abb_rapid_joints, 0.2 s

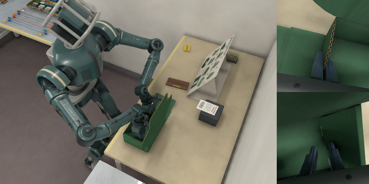R joints 73 24 -94 93 68 -80 70, 461 -74 55, 9 -4 -99, 3 -100 4, 25. L joints 69 32 -103 107 33 -72 93, 467 98 30, 50 1 -87, 3 -100 0, 3. Torso joints 412. Base. Camera 879 -731 1361, -35 54 -77, 86 51 -4
T_ROB_R: MoveAbsJ [73.1,24.1,-94.4,93.1,67.9,-80.2,70.3], vmax, fine, tool0;
T_ROB_R: g_MoveTo 24.6;
T_ROB_L: MoveAbsJ [68.9,31.7,-103.2,107.5,33.0,-72.0,92.9], vmax, fine, tool0;
T_ROB_L: g_MoveTo 2.7;
Set_torso [411.8];
Set_base [0.0,0.0,0.0];

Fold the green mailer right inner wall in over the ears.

T_ROB_R: MoveAbsJ [72.1,24.8,-98.7,97.4,56.6,-80.2,78.4], vmax, fine, tool0;
T_ROB_R: g_MoveTo 25.0;
T_ROB_L: MoveAbsJ [68.3,32.3,-103.6,107.3,32.3,-71.3,93.1], vmax, fine, tool0;
T_ROB_L: g_MoveTo 0.0;
Set_base [-0.1,0.1,0.0];
